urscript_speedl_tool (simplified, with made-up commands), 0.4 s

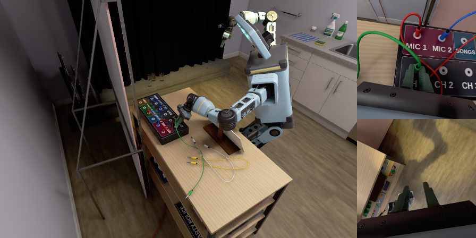R 386 727 1813, -23 97 10, 36 -1 93, 33. L -11 986 1072, -53 82 -23, -39 1 92, 13. Base. Camera 1086, 0 66 75, 100 0 0

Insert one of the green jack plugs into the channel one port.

right: speedl(in_tool([0.000, 0.000, 0.000, 0.00, 0.00, 0.00]), a=5)
right: rq_move(180)
left: speedl(in_tool([-0.020, 0.000, 0.027, 0.00, 0.00, 0.00]), a=5)
left: rq_move(255)
set_base([0.000, 0.000, 0.000])
